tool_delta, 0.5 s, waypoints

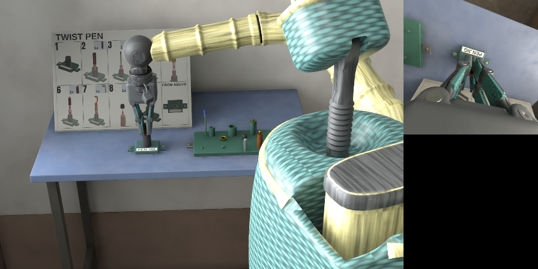R -192 970 1655, 0 100 -1, -100 0 -1, 9. Camera 1049, -2 52 85, 100 3 0

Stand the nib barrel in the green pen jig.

R500500500500500500517
